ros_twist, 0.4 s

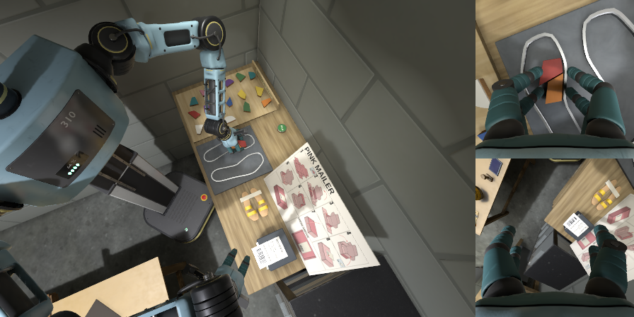R 552 -113 358, 0 0 -100, 0 100 0, 112, tips 19 -66 131, 19 66 131, -19 66 131, -19 -66 131. L 323 357 40, 26 23 -94, 52 -85 -7, 34, tips 19 25 131, 19 -25 131, -19 -26 131, -19 26 131. Base. Camera 561 -11 975, -20 30 -93, 89 45 -5

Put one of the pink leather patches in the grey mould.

right_twist: {linear: {x: 0.000, y: 0.000, z: 0.000}, angular: {x: 0.00, y: 0.00, z: 0.00}}
right_gripper: {position: 0.112}
right_thumb: {thumb_x: 0.000, thumb_y: 0.000, thumb_z: 0.000}
right_index: {index_x: 0.000, index_y: 0.000, index_z: 0.000}
right_middle: {middle_x: 0.000, middle_y: 0.000, middle_z: 0.000}
right_ring: {ring_x: 0.000, ring_y: 0.000, ring_z: 0.000}
left_twist: {linear: {x: -0.102, y: 0.079, z: 0.081}, angular: {x: -0.25, y: -0.11, z: 1.07}}
left_gripper: {position: 0.040}
left_thumb: {thumb_x: 0.000, thumb_y: 0.007, thumb_z: 0.000}
left_index: {index_x: 0.000, index_y: -0.007, index_z: 0.000}
left_middle: {middle_x: 0.000, middle_y: -0.007, middle_z: 0.000}
left_ring: {ring_x: 0.000, ring_y: 0.008, ring_z: 0.000}
cmd_vel: {linear: {x: 0.000, y: 0.000}, angular: {z: 0.000}}
